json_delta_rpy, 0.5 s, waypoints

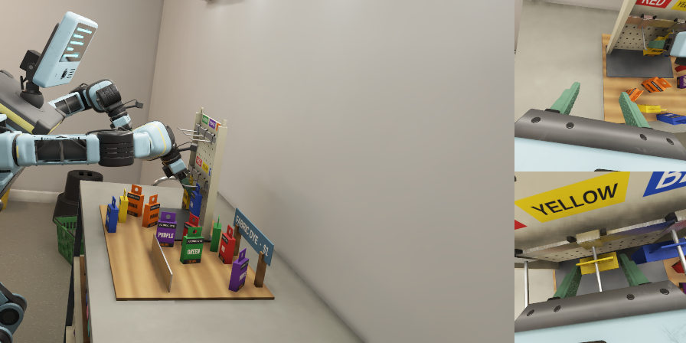R 653 28 979, 56 8 -82, 14 -99 0, 68. L 459 229 1069, 56 -5 -82, -8 -100 1, 72. Base. Camera 438 -1658 1420, 25 95 -19, 96 -22 17

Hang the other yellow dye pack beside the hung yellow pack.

{"right": {"position": {"x": -51.8, "y": -63.1, "z": 12.5}, "rotation": {"roll": -0.1, "pitch": -0.6, "yaw": -0.6}, "grip": 0.65}, "left": {"position": {"x": -8.2, "y": -81.7, "z": -17.3}, "rotation": {"roll": 0.0, "pitch": 0.0, "yaw": 0.3}}, "base": {"forward": -0.3, "left": -0.2, "turn_left": 0.0}}
